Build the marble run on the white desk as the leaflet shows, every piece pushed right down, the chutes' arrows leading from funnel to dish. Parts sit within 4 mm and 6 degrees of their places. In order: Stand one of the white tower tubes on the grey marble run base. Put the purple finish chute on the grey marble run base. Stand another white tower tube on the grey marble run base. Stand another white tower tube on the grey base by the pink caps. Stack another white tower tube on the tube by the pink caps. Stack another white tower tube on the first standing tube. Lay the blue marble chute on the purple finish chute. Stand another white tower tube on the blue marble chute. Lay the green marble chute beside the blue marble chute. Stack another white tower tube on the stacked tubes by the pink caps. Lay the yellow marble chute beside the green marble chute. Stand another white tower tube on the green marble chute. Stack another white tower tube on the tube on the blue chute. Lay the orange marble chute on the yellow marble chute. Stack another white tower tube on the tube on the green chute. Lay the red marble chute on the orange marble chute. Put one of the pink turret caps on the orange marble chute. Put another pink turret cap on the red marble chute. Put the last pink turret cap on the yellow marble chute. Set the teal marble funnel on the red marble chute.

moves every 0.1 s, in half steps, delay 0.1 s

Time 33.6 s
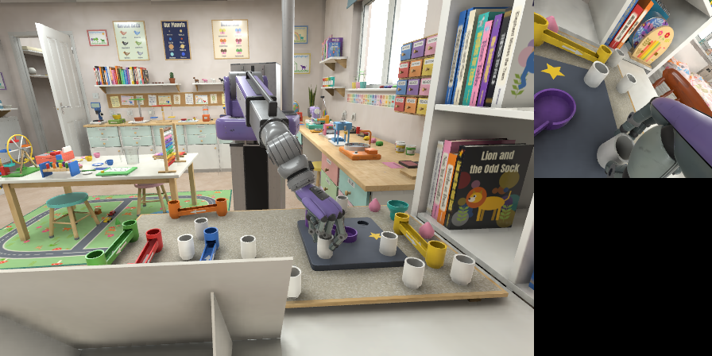C518 R531584392498600497576500435030t516524622i524569623m506569623r492529564l483531557e503527432

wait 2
R498500501t501509498i499494499m500496499
R498498501t500503500i500498500m500499500r500500499
Rt500499500i500501500m500501500r500500501l500500501
R499498502r499500500l499500500
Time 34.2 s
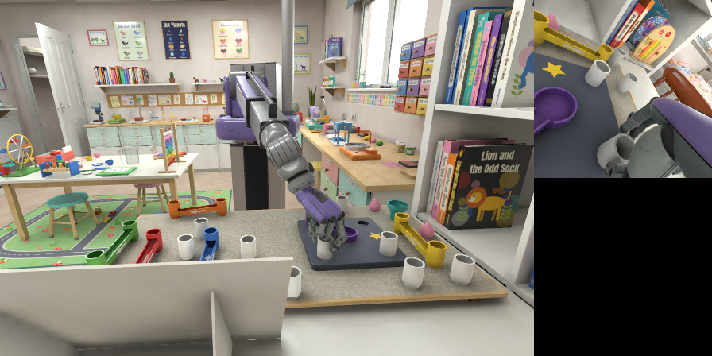C518 R531584392498600497576500436032t515523622i524570623m506570623r492529565l483531557e503528432

Rt500499500i500501500m500501500r500500499l500500499
Rt500499500i500501500m500501500r500500499l501500500
R498498501t500497500i500503500m500503500l501500500
Rt500495500i500506500m500505500r500500503l500500502
Rt500497500r500499505l500500508
Rt500499500r499502508l500500506
R499494502t500501500i499500500r499501506l500501509
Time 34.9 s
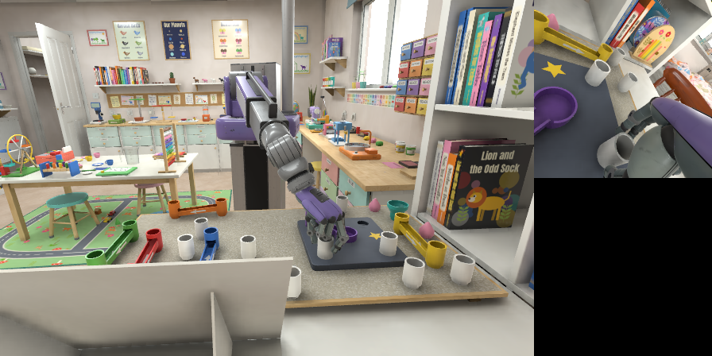C518 R531584392498600497576500436042t515519622i524576623m506575623r492528567l483531559e503528432

R499480502t500497500i499502500m500503500l500501505
R496464499t500496500i500504500m500504500r500501503
R484452485r500501503l500501502
R470452466l500501502
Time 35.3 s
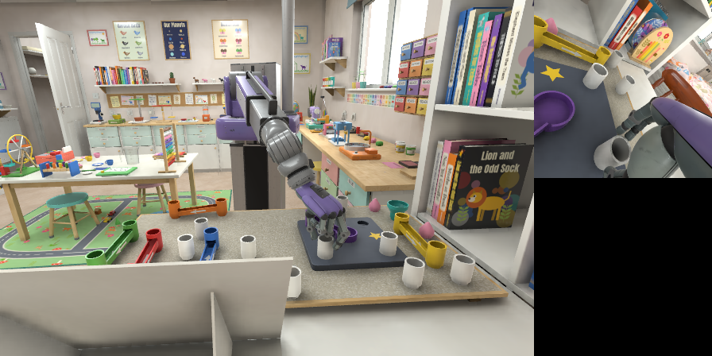C518 R531581391498600497576499436046t515517622i524578623m506578623r491530574l482531566e503525432

R455466443502500499500r500501502l500501502
R443482427l500501504
R432492419502500499500r500501501l500500503
R434496422502500499500
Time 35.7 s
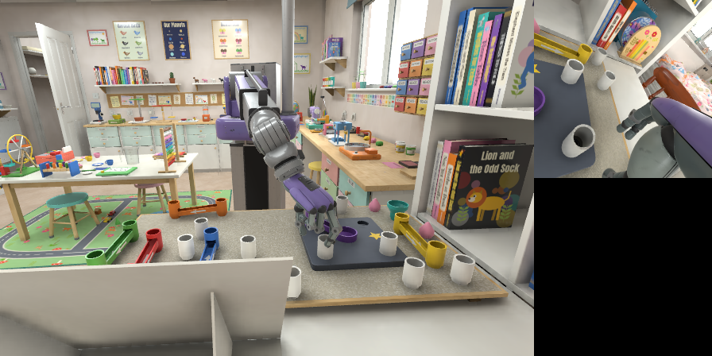C518 R522574380499600499576500436050t515515622i524580623m506580623r491531577l482532568e495519421

R445504432
R459512448
R474520474
R490522493
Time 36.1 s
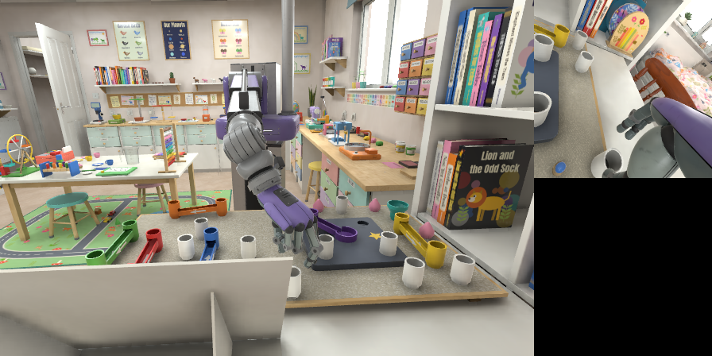C518 R510576364500600500577500436050t515515622i524580623m506580623r491532578l482532570e485522404

R496512501
hold
R499498504501500498500
hold
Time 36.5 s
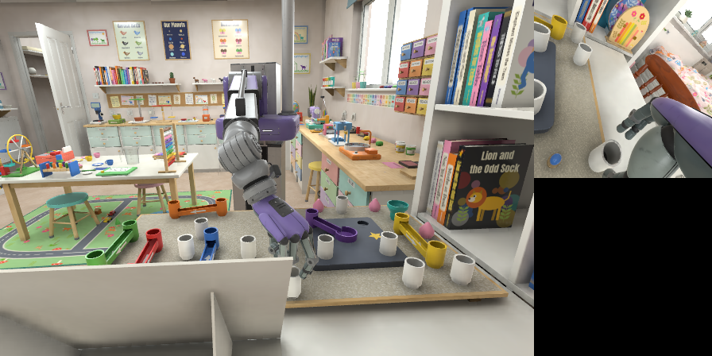C518 R509578364500600500576500436050t515515622i524580623m506580623r491532578l482532570e484524404

hold
hold
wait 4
R498508501
R498520501t500501500i500503500m500498500
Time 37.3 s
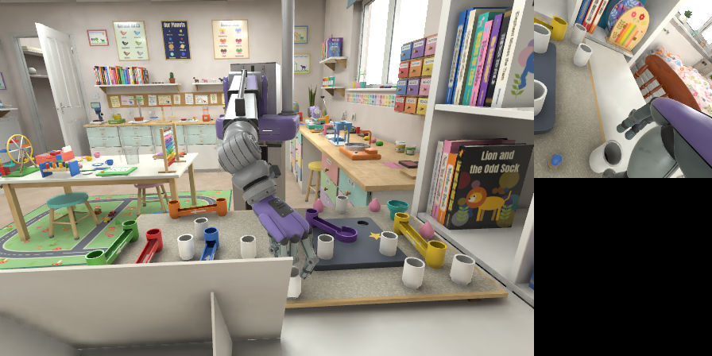C518 R509579364500600500577500436050t515515622i524580623m506580623r491532578l482532570e484524404

R499526502t500504500i500500499m500497500
R499526502t500505500i500498500m500495500
R499518502t500508500i500494500m500493500
R497512503t500509500i500491500m500495500
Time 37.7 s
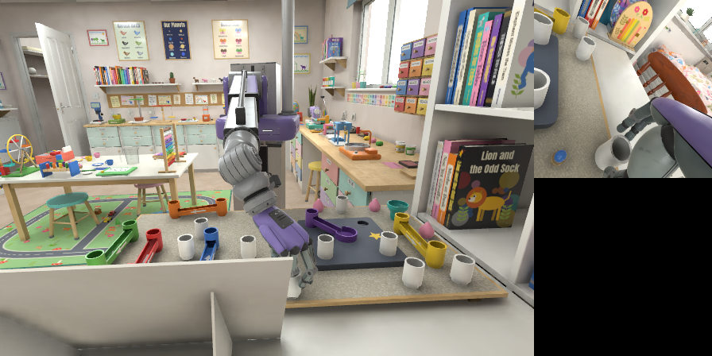C518 R510585364500600500577500436042t515520622i524579623m506575623r491532578l482532570e484529403

Ri500491500m500495500
Rt500502500i500492500m500496500
Rt500502499i499496500
R499498502t501515495i499493498m500493497r500499496l501500498
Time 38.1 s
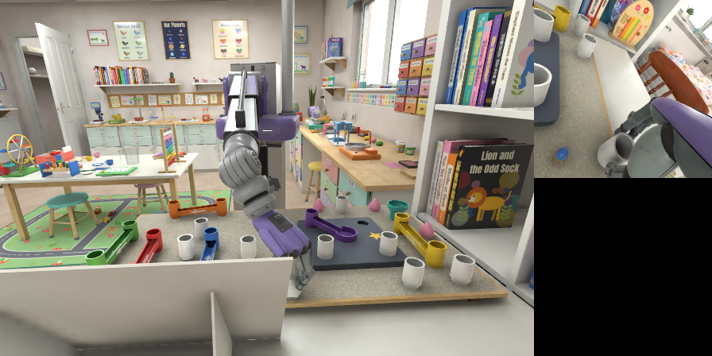C518 R509586364500600500577500436032t515523622i524570623m506570623r491532578l482532570e484530404

Rt503526490i498489497m500489495l501499496
Rt502521493i499491498m500491497r500499496l502499496
Rt502521493i499489498m500489497r500499496l502499496
Rt502522492i498487497m499487496r500499496l501499496
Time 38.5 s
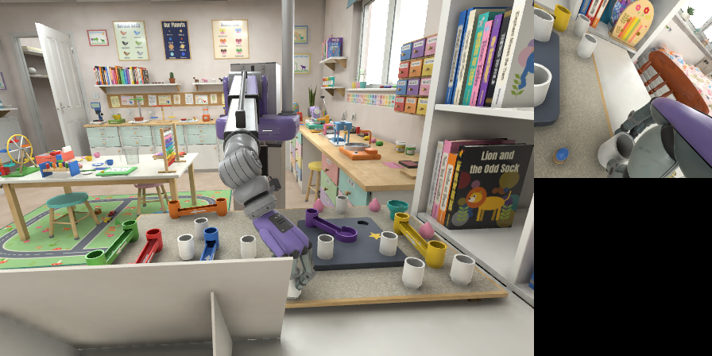C518 R509586364500600500577500436029t515527621i524570623m506570622r492531575l483531566e484530404

R498494501t502521493i498487498r500499496l501499496
R499478502t502520494i498489498m500489496r500499496l501499496
R501460504t502519494r500499496
R510442516499496502500t501517495i499491498m500491497r500499496l500500498
